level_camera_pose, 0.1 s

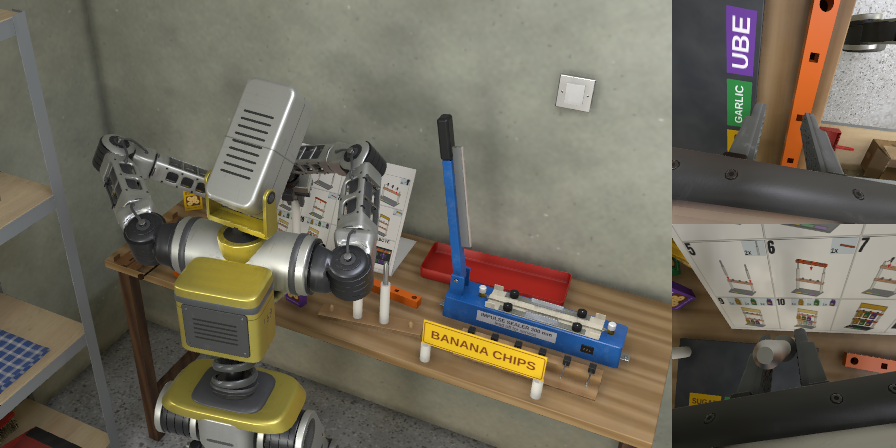R -111 1111 1836, 10 87 49, 98 0 -22, 23. L -273 1205 1692, 0 100 0, -53 0 -85, 37. Base. Camera 1294, 0 54 84, 100 0 0
R472778709510587549598500478023 L432801673500600500447500415037 B500500500

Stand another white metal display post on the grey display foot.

R474779703511587549598500478000
